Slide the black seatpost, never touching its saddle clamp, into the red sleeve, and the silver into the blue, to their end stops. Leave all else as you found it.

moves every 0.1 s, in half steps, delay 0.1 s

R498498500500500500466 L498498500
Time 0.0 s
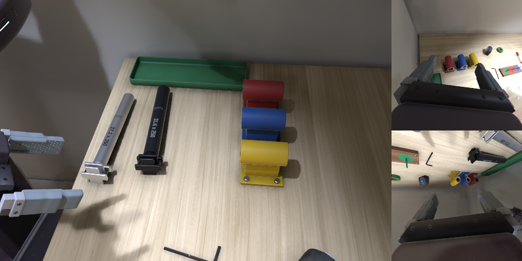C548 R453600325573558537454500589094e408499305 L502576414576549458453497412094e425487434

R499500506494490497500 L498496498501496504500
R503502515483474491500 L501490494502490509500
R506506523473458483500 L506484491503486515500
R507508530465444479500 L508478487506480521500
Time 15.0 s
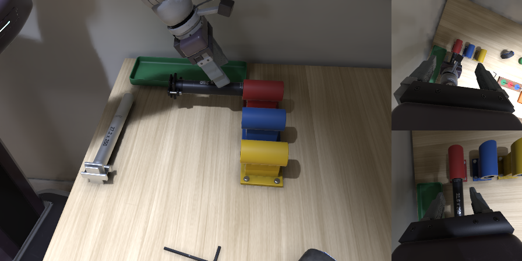C548 R510620406552586503505500400060e436524378 L507561403547588503506500400094e423474420

R448478495498464502500
R447484492498464502500
R445486492500464502500
R445490490499464504500
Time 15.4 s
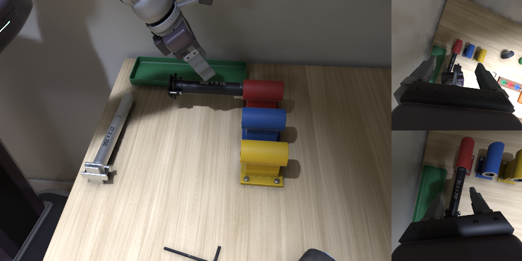C548 R500616405549586515532499405060e433513374 L507561403547588503506500400094e423474420

R441494487499464504500
R440498483500464502500
R438502481500464502500e466498463 Le502500498
R439504479499464504500e466502461 Le504500501
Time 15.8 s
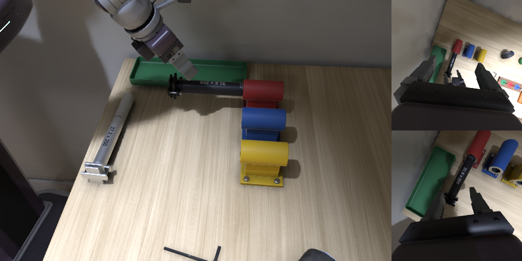C548 R488615402542587527556498417060e427511367 L507561403547588503506500400094e423474420

R439510477499462504500e468506464 Le502500498
R440514473499462504500
R440516473500464502500
R440518471500464502500
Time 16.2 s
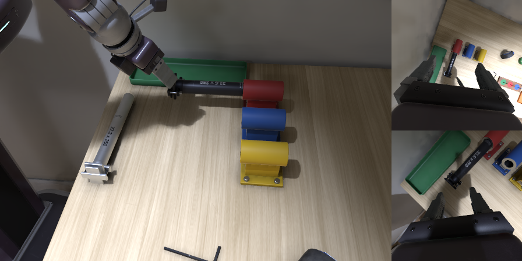C548 R476618397532587536577498436060e419512360 L507561403547588503506500400094e423474420

R437520468500462502500
R437522466500462502500
R437526464499464504500
R439530465497464504500
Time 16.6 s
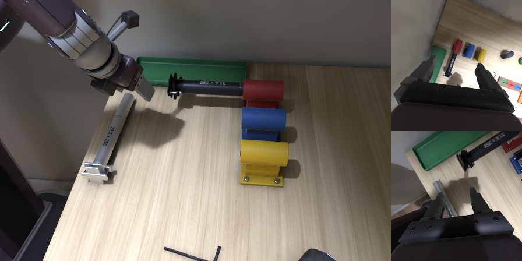C548 R463623390520588543591499459060e416514353 L507561403547588503506500400094e423474420

R441530465498466502500
R447526468500470502500
R458518474500476502500
R471512482500484502500
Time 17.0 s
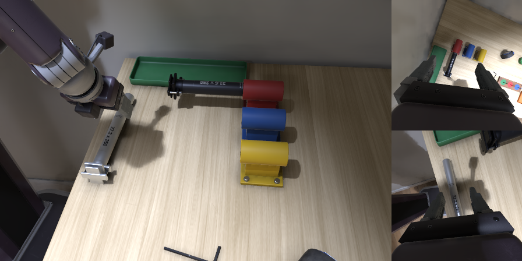C548 R453629384510588546598499479060e415517350 L507561403547588503506500400094e423474420

R483506491500492500500
hold
hold
R497522504
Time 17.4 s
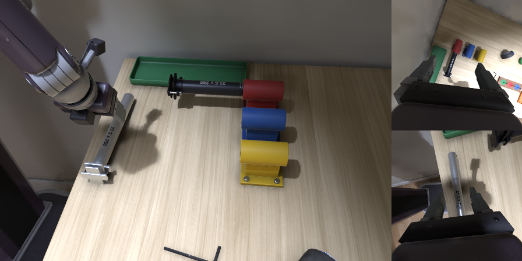C548 R450630383508588546599499485060e414518348 L507561403547588503506500400094e423474420

R499544506
R501554508
R501556508500500500500e524546513
R499550506
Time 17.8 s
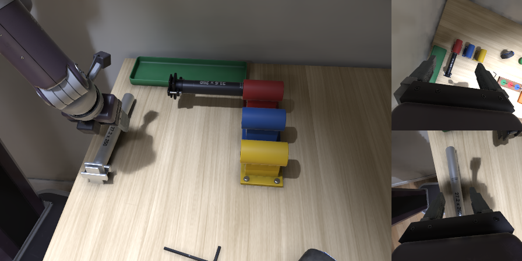C548 R451640384507589546599500485060e417525350 L507561403547588503506500400094e423474420

R499538506
R499520504
R498506500
hold
